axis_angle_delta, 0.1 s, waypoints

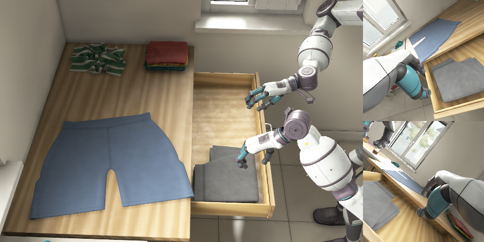R 561 -143 234, 62 6 -78, 75 24 61, 45, tips 21 25 153, 30 91 155, 6 90 154. L 612 192 280, 0 0 -100, -100 -5 0, 55, tips 22 -20 153, 30 -95 155, 6 -95 154. Base. Camera 914 1207 1618, -2 -67 -74, -100 1 1

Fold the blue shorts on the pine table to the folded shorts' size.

right position: 3.5 -0.3 0.5; rotation: -0.10 0.97 0.22 6.7; gripper: 4.5; thumb: 0.0 0.1 0.1; index: 0.1 -0.1 0.0; middle: 0.0 0.0 0.1
left position: 0.9 -0.1 -0.6; rotation: -0.12 -0.27 -0.96 0.6; gripper: 4.8; thumb: 0.0 -0.2 0.0; index: 0.0 0.4 0.0; middle: 0.0 0.5 0.0
base: 0.0 0.0 0.0
